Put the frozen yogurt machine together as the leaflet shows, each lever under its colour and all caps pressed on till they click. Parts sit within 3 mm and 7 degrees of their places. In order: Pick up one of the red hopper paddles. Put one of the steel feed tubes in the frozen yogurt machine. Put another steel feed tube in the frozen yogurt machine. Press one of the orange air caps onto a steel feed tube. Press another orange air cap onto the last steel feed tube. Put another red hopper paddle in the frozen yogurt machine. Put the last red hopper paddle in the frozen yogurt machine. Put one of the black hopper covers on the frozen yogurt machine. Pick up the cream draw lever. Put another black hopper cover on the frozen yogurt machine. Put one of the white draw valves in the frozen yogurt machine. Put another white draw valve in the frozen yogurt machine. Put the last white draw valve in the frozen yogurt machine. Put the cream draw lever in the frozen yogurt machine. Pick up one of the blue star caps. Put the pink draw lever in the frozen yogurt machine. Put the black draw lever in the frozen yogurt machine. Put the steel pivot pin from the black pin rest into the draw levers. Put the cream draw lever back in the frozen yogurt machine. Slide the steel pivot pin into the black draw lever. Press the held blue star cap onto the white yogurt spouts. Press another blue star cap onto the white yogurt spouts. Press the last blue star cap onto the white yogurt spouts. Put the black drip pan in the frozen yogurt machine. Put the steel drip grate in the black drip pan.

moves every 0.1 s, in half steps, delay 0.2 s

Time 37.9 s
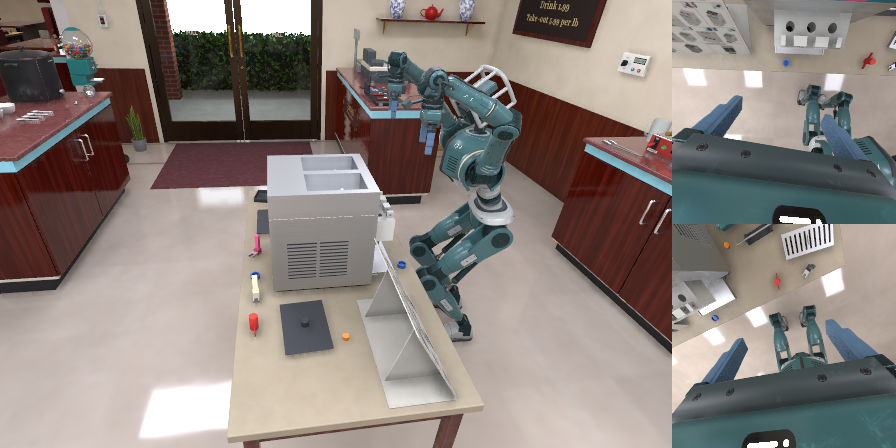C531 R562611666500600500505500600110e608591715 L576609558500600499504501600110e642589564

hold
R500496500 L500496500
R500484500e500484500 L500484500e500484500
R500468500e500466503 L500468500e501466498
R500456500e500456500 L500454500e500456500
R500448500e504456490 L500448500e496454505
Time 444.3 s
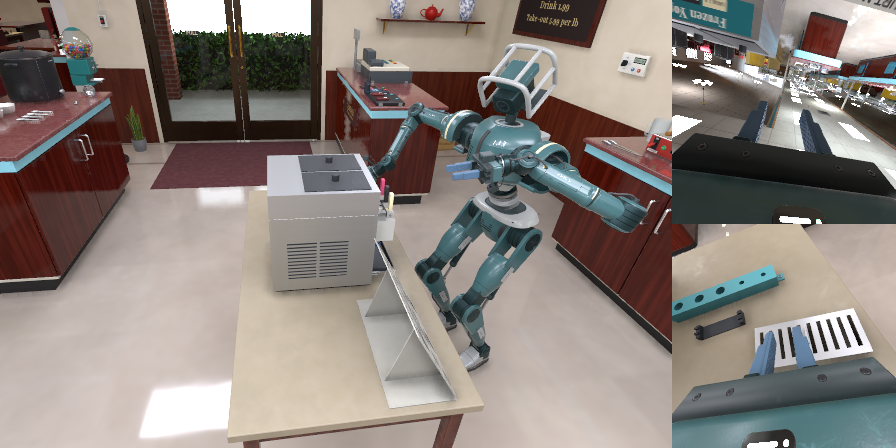C531 R525714696422563501501500600024e605627734 L586609511401515493507500400046e704626484

R497500519
hold
hold
hold
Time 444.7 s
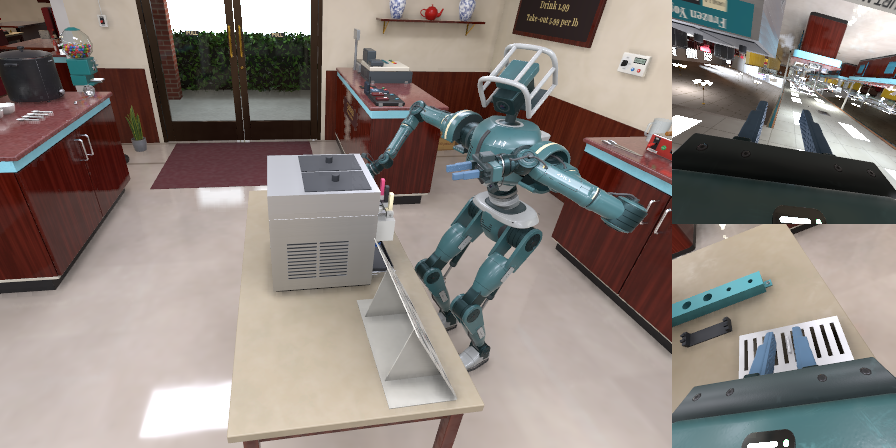C531 R523714703422562501502500600024e607625735 L585609511401515493507500400046e704626484

hold
R496512499
R490524499499500502500
R490538499497500500500
R492546501
R494546500
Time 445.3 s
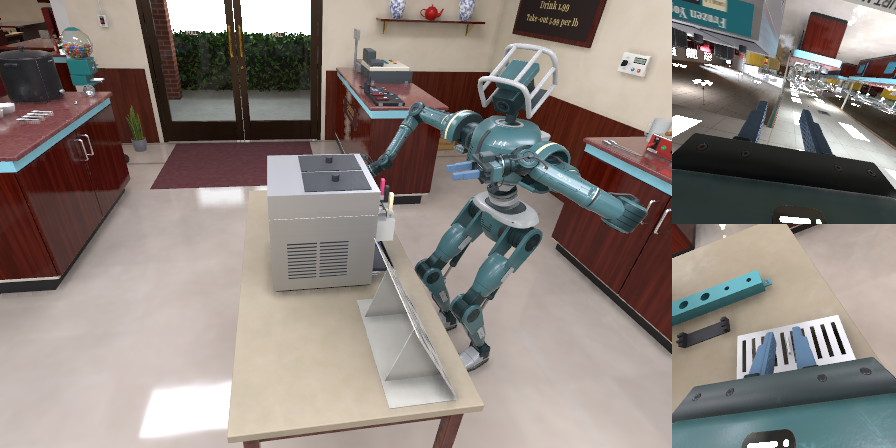C531 R522718703421562501502501600024e605628734 L585609511401515493507500400046e704626484

R498538499
R500528500
R500522500
R500512500498500499500
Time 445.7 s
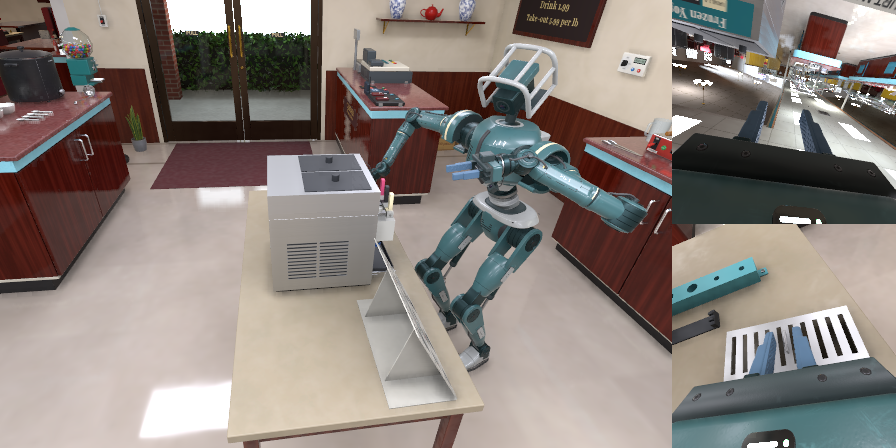C531 R521727703422562501502501600024e602634732 L585609511401515493507500400046e704626484

R500504500
hold
R500500500500500500476
hold
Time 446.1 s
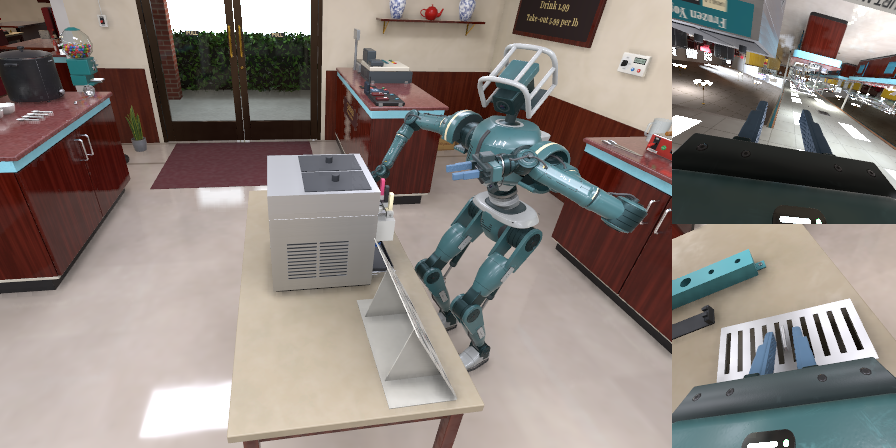C531 R521729703422562500502502600024e601635731 L586609511401515493507500400046e704626484

hold
hold
hold
hold
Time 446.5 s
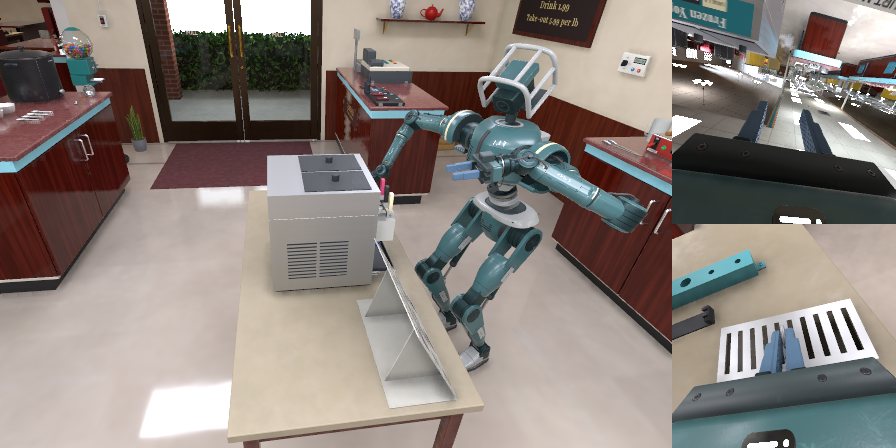C531 R521729703422562500502502600004e601635731 L585609511401515493507500400046e704626484

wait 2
R500484500
R501468496
R508456475
R518456449
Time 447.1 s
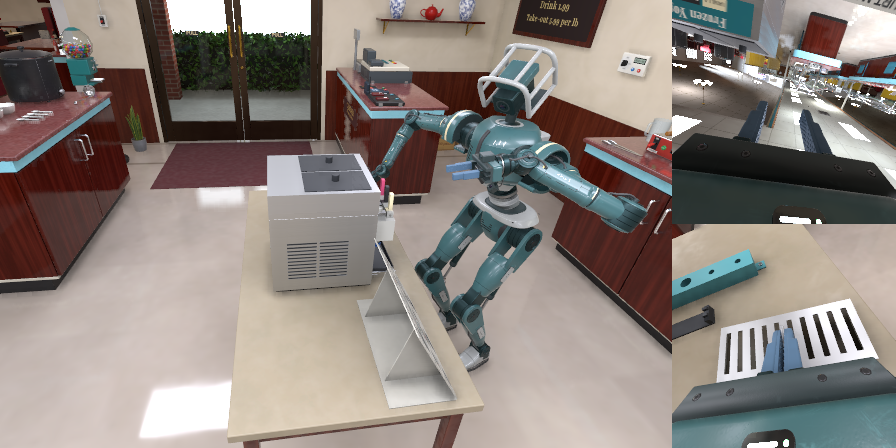C531 R521727703422563500502502600003e602633732 L585609511401515493507500400046e704626484

R530458423502498501500
R541464401
R547470390499496502500
R548476386499494502500
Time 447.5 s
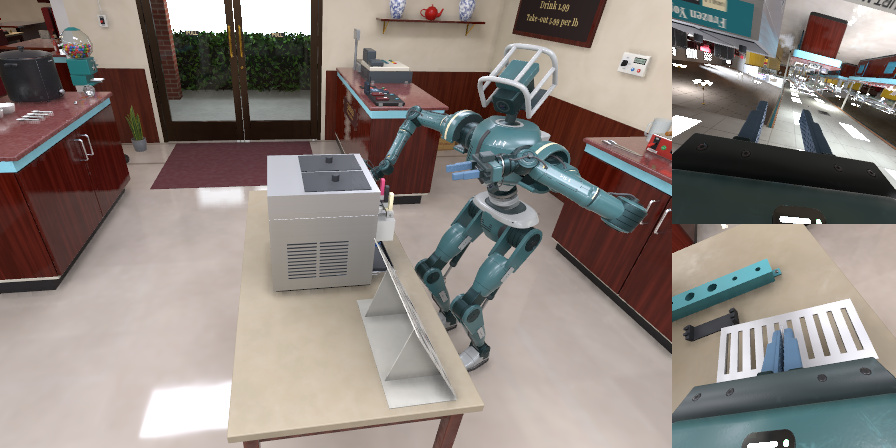C531 R526718690422562500501501600003e603631732 L585609511401515493507500400046e704626484

R551482386500494500500e464538471
R550484384
R545486383500496500500
R548492383500494500500
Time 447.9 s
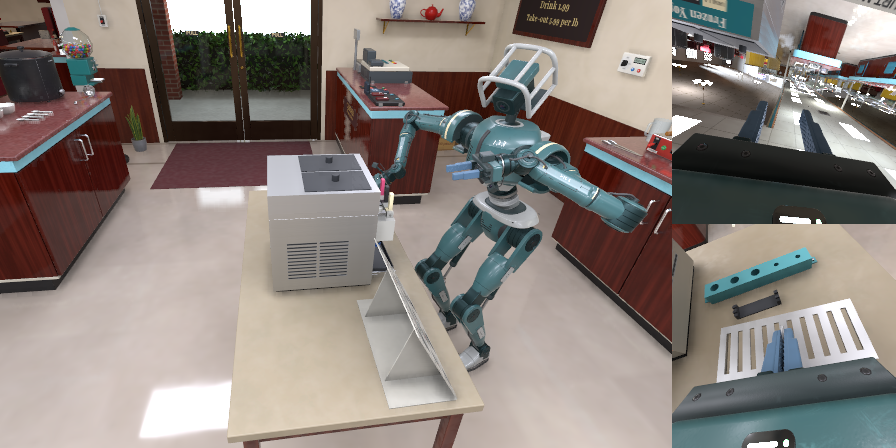C531 R538713665422562497498501600003e596639727 L585609511401515493507500400046e704626484

R547492382502494501500
R544494382502494501500e450574414
R540498381499494502500e453568401
R537498378499494502500e459566391
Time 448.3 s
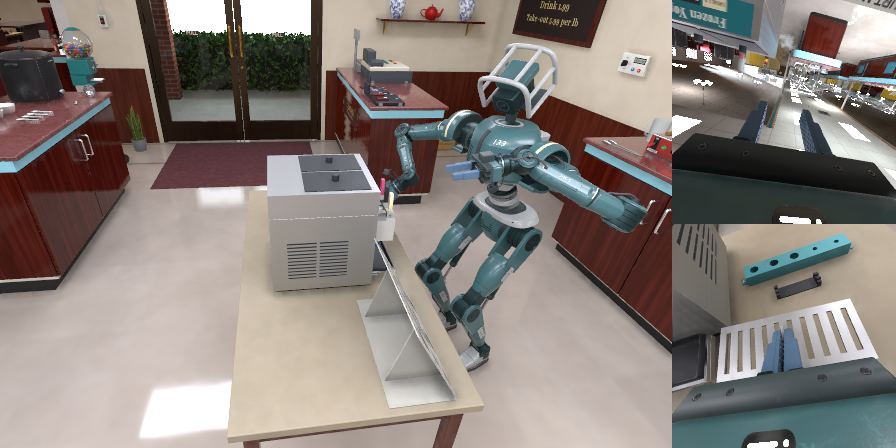C531 R547711643422562495494500600003e588651716 L585609511401515493507500400046e704626484

R534500378500494500500e469560383
R528504376e478554378
R521506375500496500500e488546376
R512508376500494500500e496534380
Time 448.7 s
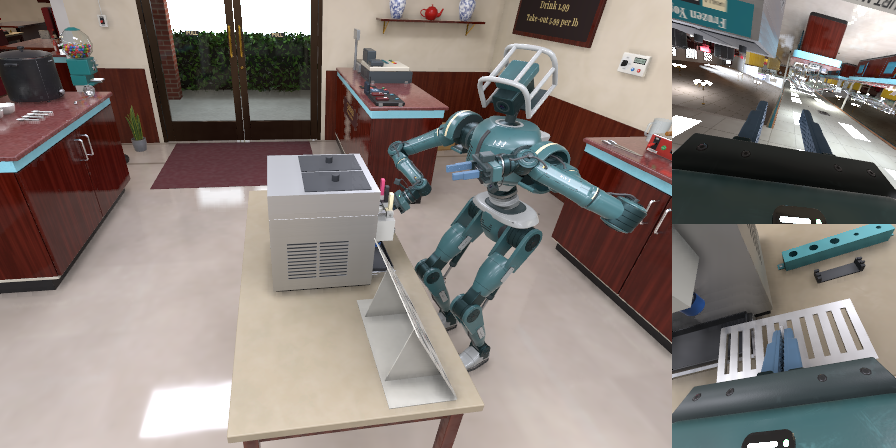C531 R556710613422562492490500599003e578669686 L585609511401515493507500400046e704626484

R497512378e502520388
R482514384499496502500e504510398
R469516404499496502500e504502419
R462516428498496499500e503496444
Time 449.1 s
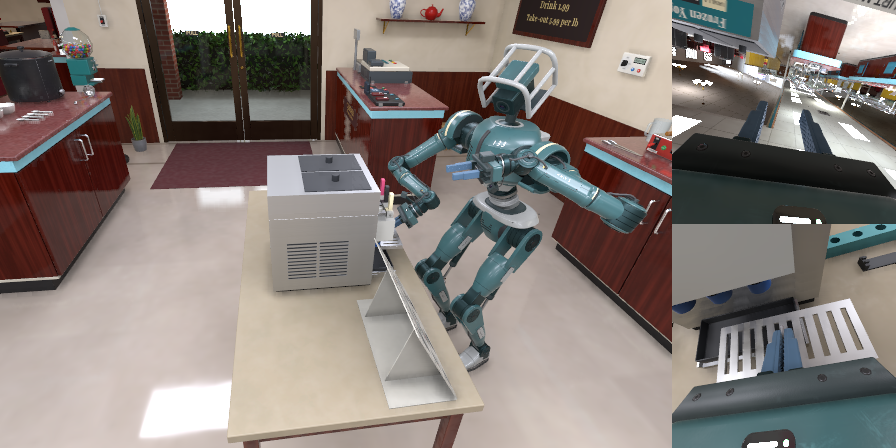C531 R557713586422561490487500599003e578674661 L585609511401515493507500400046e704626484

R463512454498496499500
R473508476
R485504490
hold
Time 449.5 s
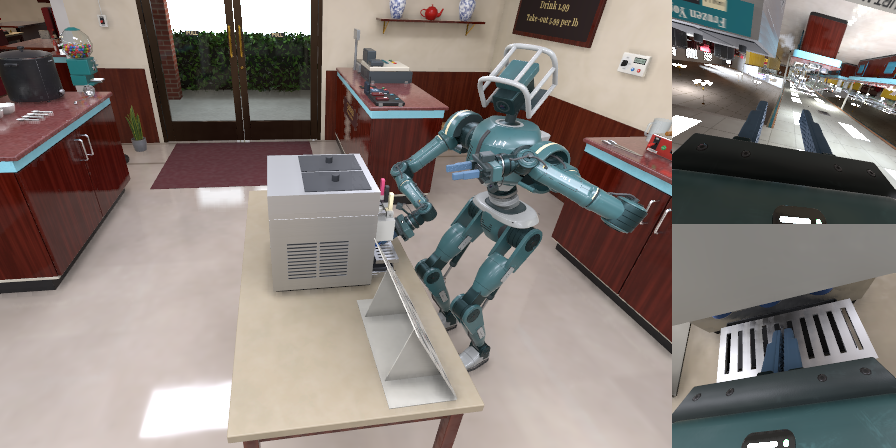C531 R550716572422562489485500599003e579673652 L585609511401515493507500400046e704626484

R499500502
hold
hold
hold
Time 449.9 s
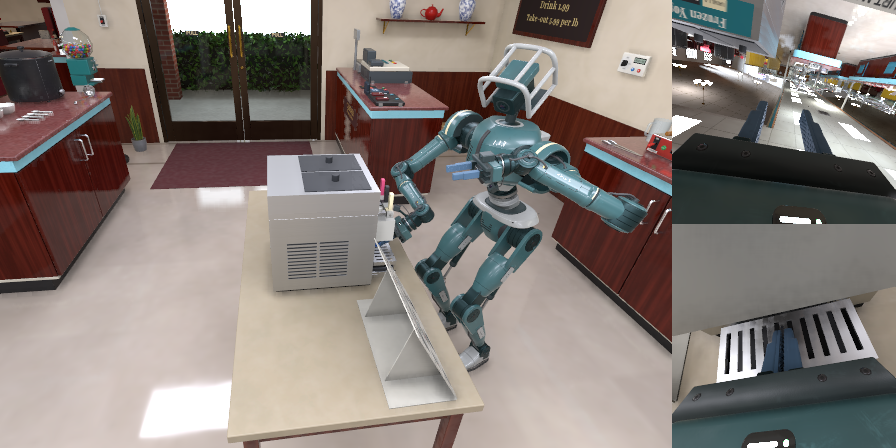C531 R549716571422562488485500599003e579673652 L585609511401515493507500400046e704626484

R497500500500500503500
R493500499499500504500
R490500499498500506500
R489500501498500506500
R489502501498500506500
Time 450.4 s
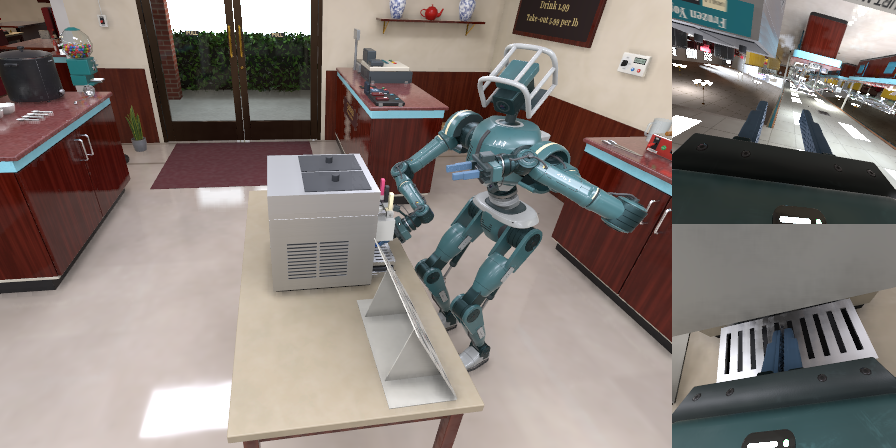C531 R548716571421560488485500599003e579673651 L585609511401515493507500400046e704626484

R490502499499500507500
R493506499498500506500
R498508499
R500508500
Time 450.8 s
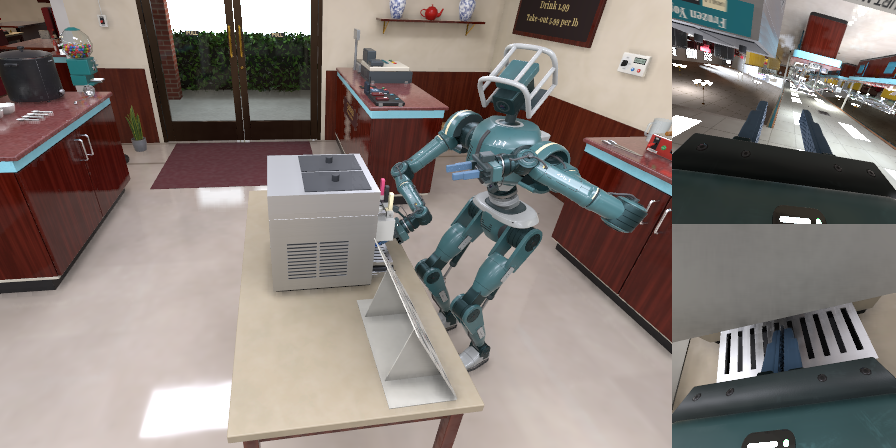C531 R546717571418556487485501599003e579674652 L585609511401515493507500400046e704626484

R503506500
R504504501501500498500
R503504500501500496500
R500504500501500493500
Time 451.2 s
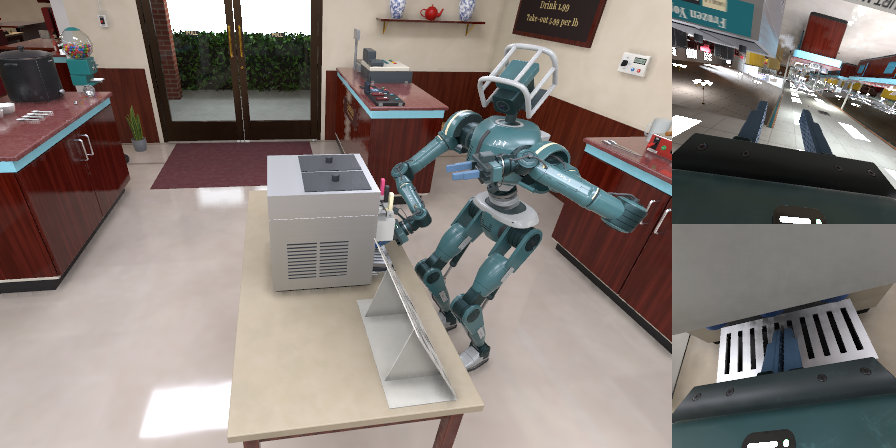C531 R546719571418556487485502599003e580674652 L585609511401515493507500400046e704626484

R497504500502500491500
R497504500501500493500
R498506499
R500508500501500498500
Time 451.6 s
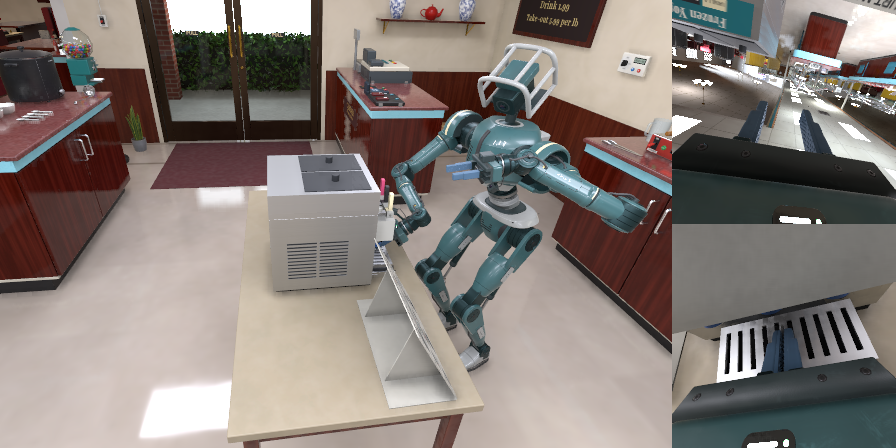C531 R546720571421560487485501599003e580674652 L585609511401515493507500400046e704626484

R500510500
R500510500
R501510498
R501508498
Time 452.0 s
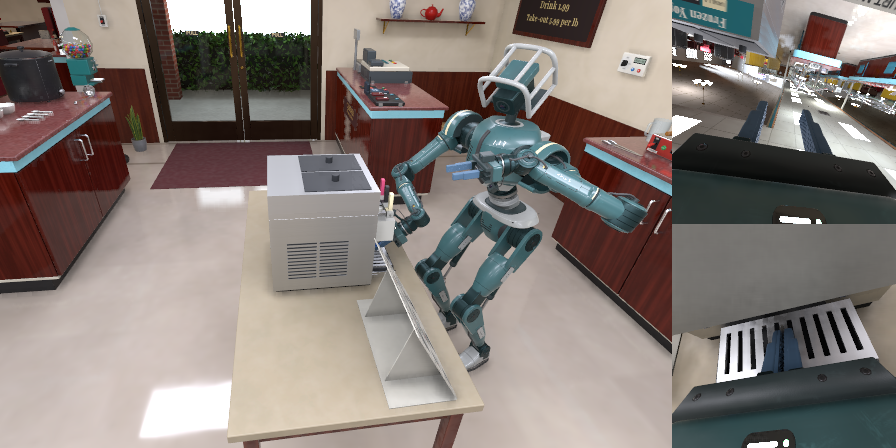C531 R545722571422561488485501599003e580674652 L585609511401515493507500400046e704626484

R502508501
R502508501
hold
hold
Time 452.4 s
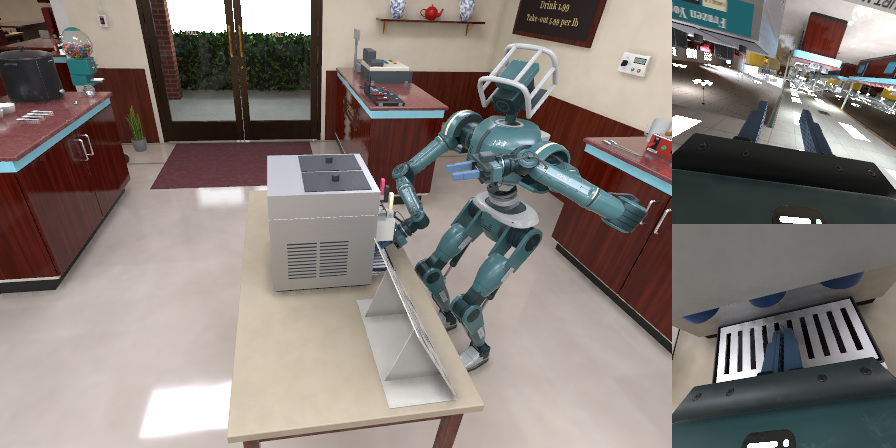C531 R546723570422561487485501599003e581675651 L586609511401515493507500400046e704626484

R502504501
R502500501500500500514
R502500501500500500512
hold
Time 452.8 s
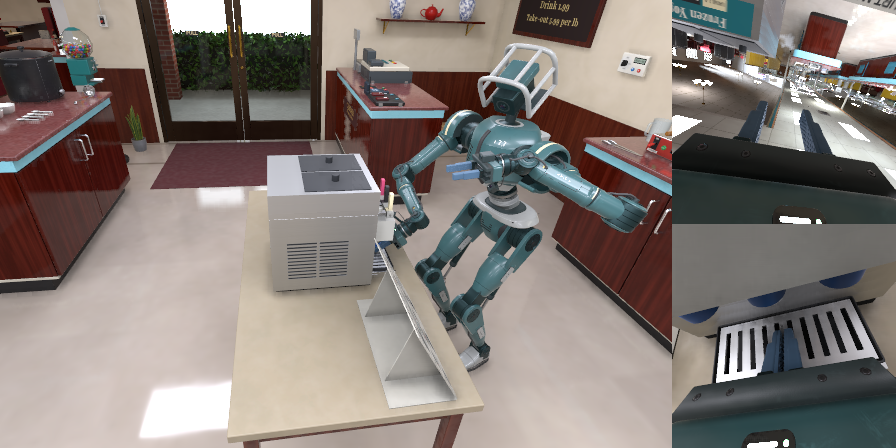C531 R546723570422561487485501599003e581675652 L585609511401515493507500400046e704626484

hold
R500498500 L500500500500500500540
R511490502 L500500500500500500540
R526480504500500500540 L500500500500500500540
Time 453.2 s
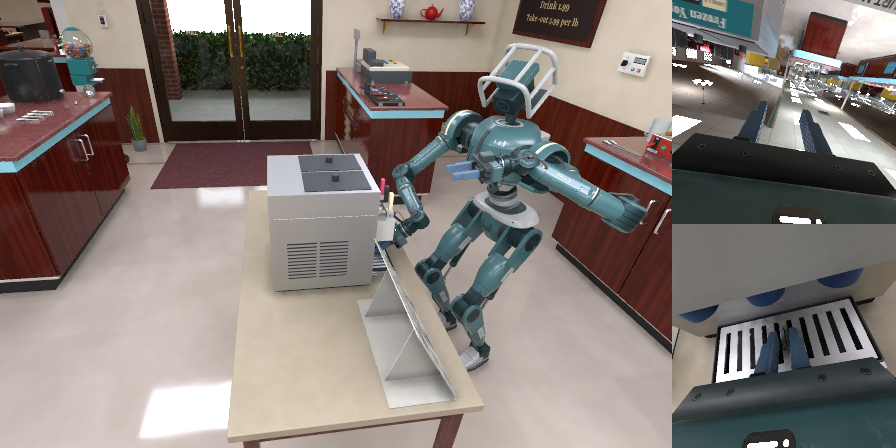C531 R546723571422561487485501599015e581675652 L585609511401515493507500400047e704626484

R544470507500500500540 L500500500500500500540
R563460510500500500540 L500500500500500500540
R583458511500502500540e505506494 L500500500500500500535
R595460513502502501540e509508487
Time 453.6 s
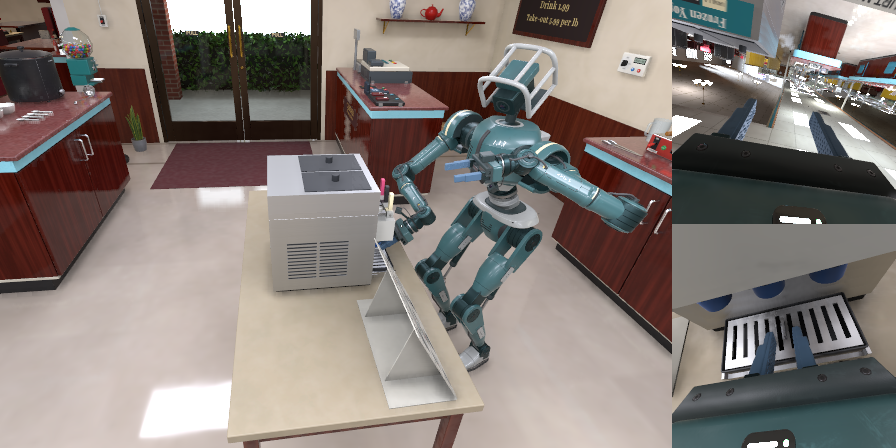C531 R555717572422561487485502599033e581676653 L585609511401515493507500400084e704626484

R587464512502500501540e513510485
R572472509500500500540e514510483
R550480506500500500540
R531488503500500500540
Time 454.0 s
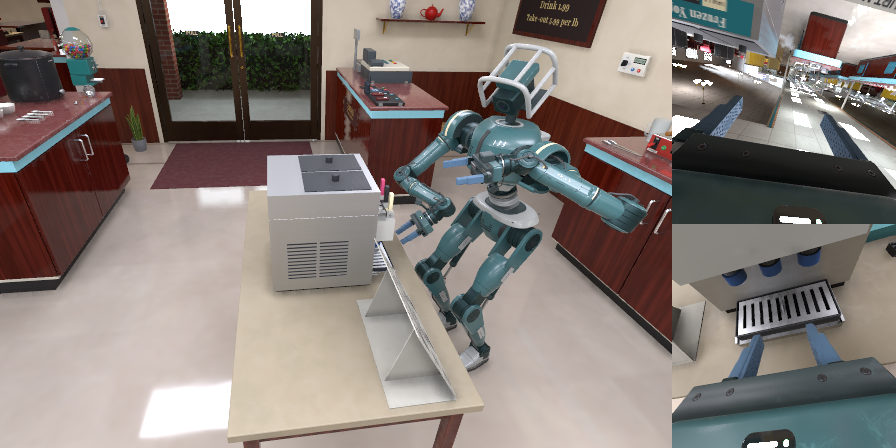C531 R573709575422561487485501599069e584678650 L585609511401515493507500400110e704626484

R514494502500502500532
R504498501
hold
hold
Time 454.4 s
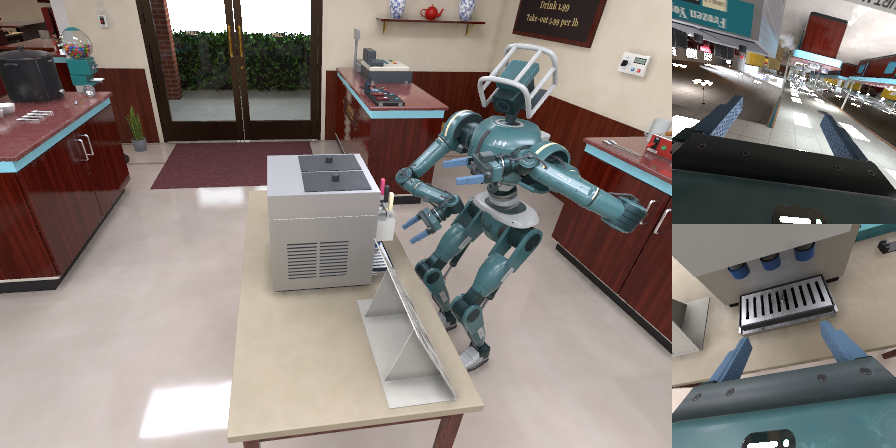C531 R578707576422561488486501599101e585679649 L585609511401515493507500400110e704626484

hold
hold
hold
L502500501
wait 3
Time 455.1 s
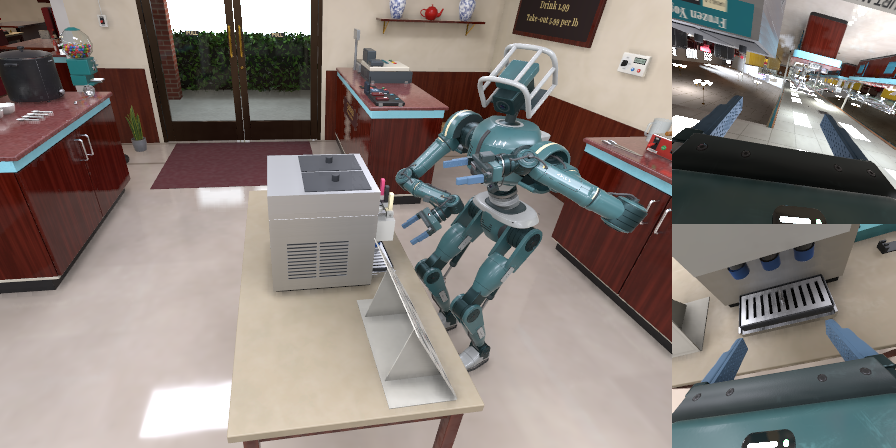C531 R578707575422561488486501599110e585679649 L586609511401515493507500400110e704626484

hold
hold
hold
hold
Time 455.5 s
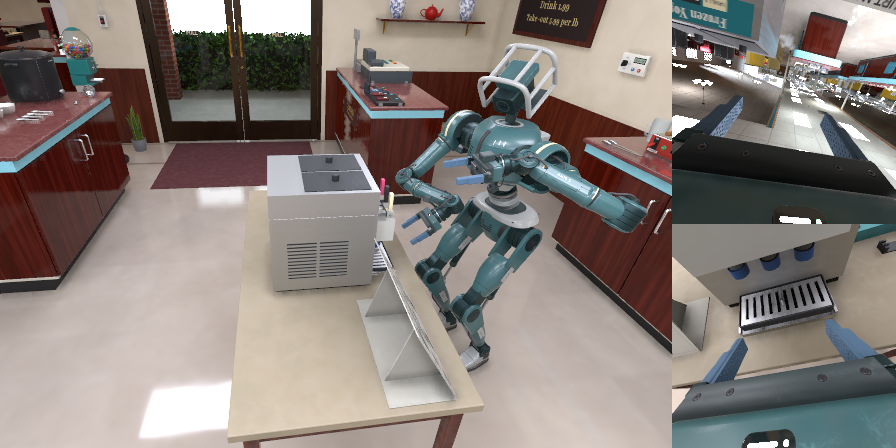C531 R578707575422561488486501599110e585679649 L586609511401515493507500400110e704626484

hold
hold
hold
hold
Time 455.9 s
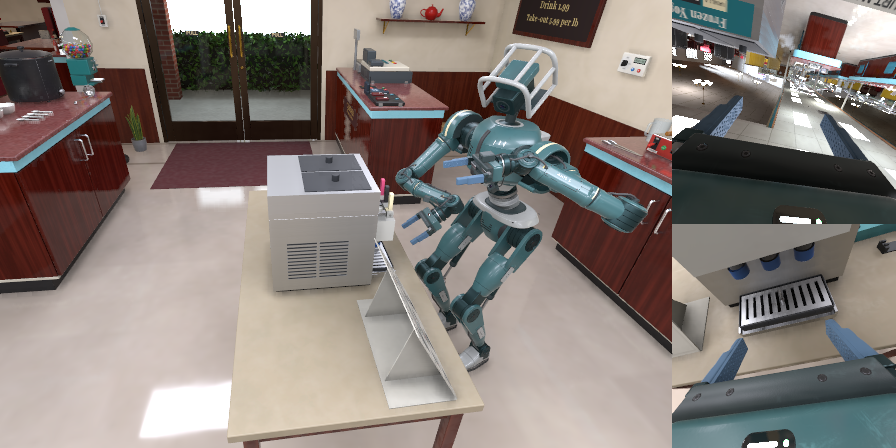C531 R578707575422561488486501599110e585679649 L586609511401515493507500400110e704626484

done
